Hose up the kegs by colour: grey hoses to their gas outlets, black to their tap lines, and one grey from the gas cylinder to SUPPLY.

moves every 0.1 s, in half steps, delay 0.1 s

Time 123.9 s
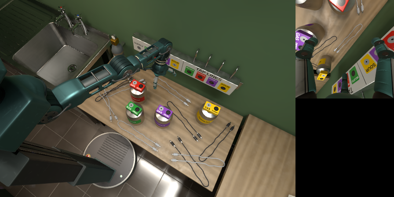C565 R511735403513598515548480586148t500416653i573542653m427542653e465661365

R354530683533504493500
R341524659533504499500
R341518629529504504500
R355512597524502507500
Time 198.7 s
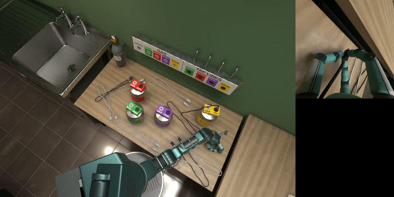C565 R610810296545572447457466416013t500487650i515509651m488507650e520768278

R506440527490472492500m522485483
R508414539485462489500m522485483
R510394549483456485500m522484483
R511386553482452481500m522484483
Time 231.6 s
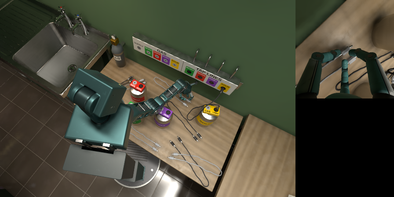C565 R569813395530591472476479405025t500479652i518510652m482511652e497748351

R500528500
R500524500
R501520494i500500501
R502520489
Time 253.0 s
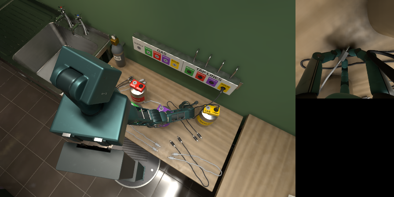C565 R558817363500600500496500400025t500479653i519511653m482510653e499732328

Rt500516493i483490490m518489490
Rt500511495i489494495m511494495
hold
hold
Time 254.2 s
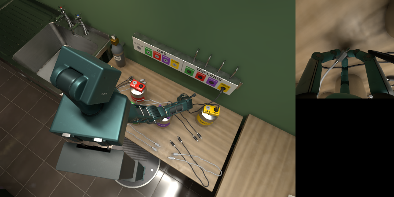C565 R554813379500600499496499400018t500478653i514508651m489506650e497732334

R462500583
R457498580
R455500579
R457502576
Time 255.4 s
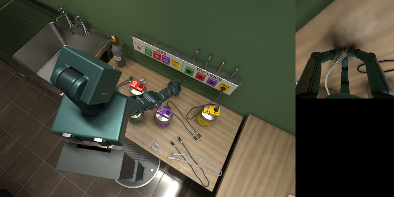C565 R539817408500600500496500400021t500475654i516509651m488507651e497725353

Rt500495499i505503500m493504500
R502500500t500493499i508504501m487507501
Rt500495498i507504501m487508501
Rt500499499m492504501
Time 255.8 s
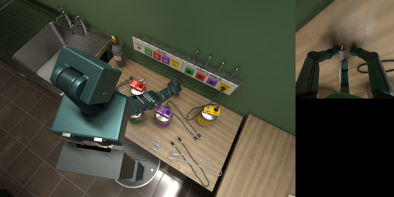C565 R540817408500600500496500400037t500469653i522512652m479512651e497725353

R500498500t500502500m498501501
R500490500t500504499i495497498m504498499
R500480500t500508498i489494496m511494497
R500464500t500501500i499499500m501499500
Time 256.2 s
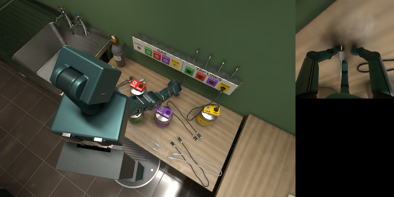C565 R540816408500600500496500400038t500471652i522512651m476514651e497725352

R498448500t500505499i496498499m504497499
R500430500t500497501i508504502m494503502
R500426498t500497501i507504502
R500448498
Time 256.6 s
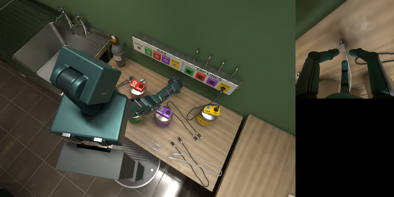C565 R540802408500600500496500400037t500472652i523513651m477514652e491731347

hold
hold
hold
hold
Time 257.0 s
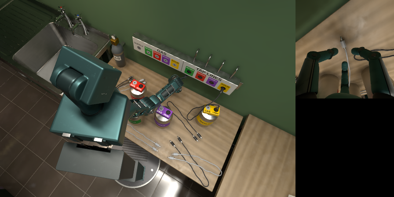C565 R539800408500600500496500400042t500471652i525515652m475515652e490732346

hold
R493502504501508494500
R485508507503518487500
R477512509503522483500
R477510509503522483500
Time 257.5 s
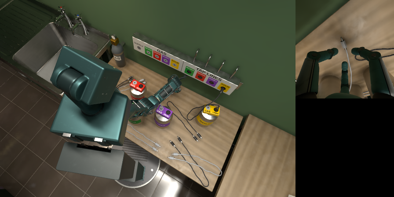C565 R538800408504600500490501401042t500471652i525515652m475515652e487734345

R481508508503520485500
R487508507505518487500
R491506504504512491500
hold
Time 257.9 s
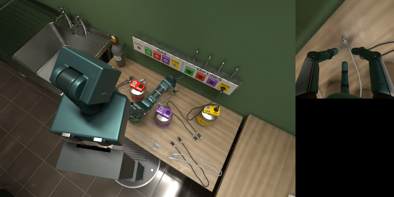C565 R535802410515599502476505403042t500471652i525515652m475515652e479737342

R498500500
hold
hold
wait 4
R511522502
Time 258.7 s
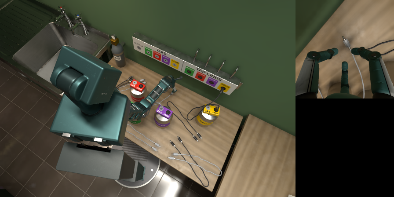C565 R534803410516599502474506404042t500471652i525515652m475515652e478738342

R521542504
R525552503
R521548502
R514544499502498498500
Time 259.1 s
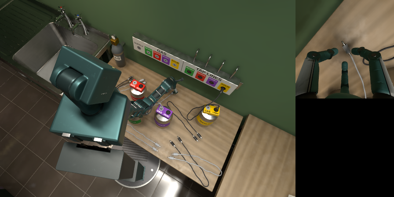C565 R538811411516599502474506404042t500471652i525515652m475515652e481736345

R508536498
R504522497500500500500
hold
R500502500
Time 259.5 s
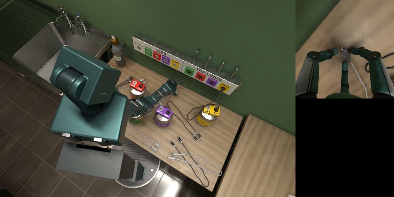C565 R539817411517599502474507404042t500471652i525515652m475515652e485733348

Rt500502500i498499500m502499500
Rt500505500i496498500m503498500
hold
Rt500504500i496498500m503498500
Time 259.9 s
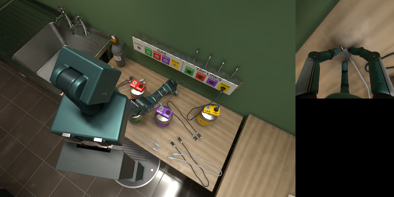C565 R539817411517599502474507404036t500474652i523513652m477513652e485733348

Rt500504500i496498500m503498500
Rt500504500i496498500m503498500
Rt500504500i496498500m503498500
Rt500499500i501500500m503498500
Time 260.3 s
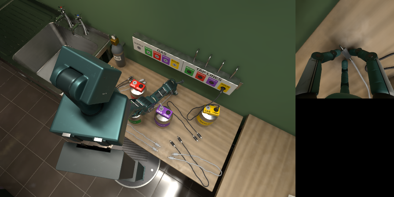C565 R539817411517599502474507404028t500479652i520511653m480511652e485733348

Rt500499500m503498501
Rm503498501
Rm504498500
Rm505497500
Rm505497500
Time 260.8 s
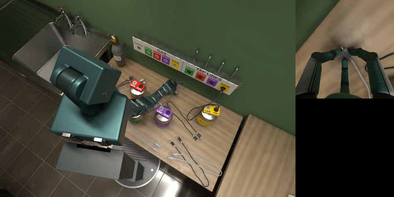C565 R539817411517599502474507404026t500478653i521512653m484509653e485733348

Rm505497500
Rt500503499i496497499m504498498
Rt500508497i489494495m509495494
Rt500512495i483490492m514492490
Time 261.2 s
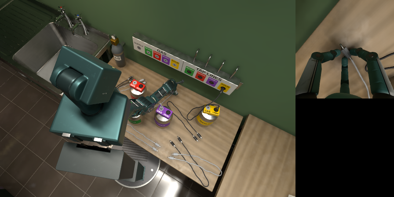C565 R539817411517599502474507404023t500479652i521512653m488507653e485733348

Rt500510495i483490491m515492490
Rt500506497
hold
hold
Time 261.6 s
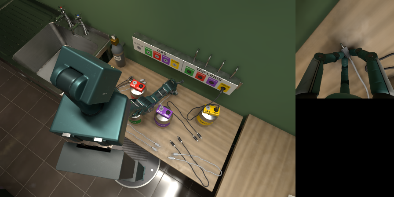C565 R539817411517599502474507404013t500489648i520511652m491505650e485733348

R486494511m512493492
R470488523
R452490534
R439494541
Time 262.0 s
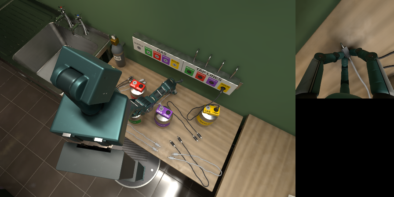C565 R536816413516599502474507404013t500489648i520511652m491505650e483734348

R432496547
R436500544
R450506535
R468514523t500501500i487493494m509495495
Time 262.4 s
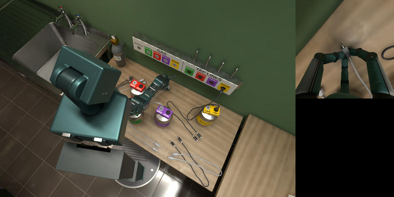C565 R524815421517599502474507404013t500489648i520511652m491505650e478734351

R484510511i495497499m503498499
Rt500499500i501500500m499500500
Rt500498500m499501500
Rt500497500i501501499m499501499
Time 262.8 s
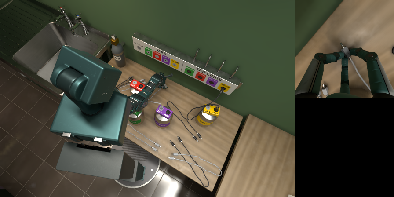C565 R519817425517599502474507404014t500489648i521512653m490506651e476734353

Rt500497500i501501499m498501499
Rt500493501i504502499m493504500
Rt500488503i506504500m487507502
Rt500488503i505503500m488507502
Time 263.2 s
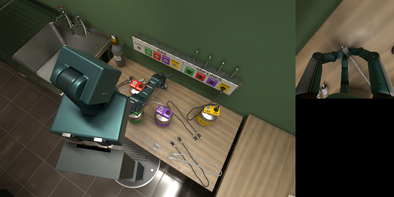C565 R519817424517599502474507404025t500483649i524514652m485508650e476734353

Ri501501500
Rt500495501i498499500
R500492500t500497501
R500480500m498501500
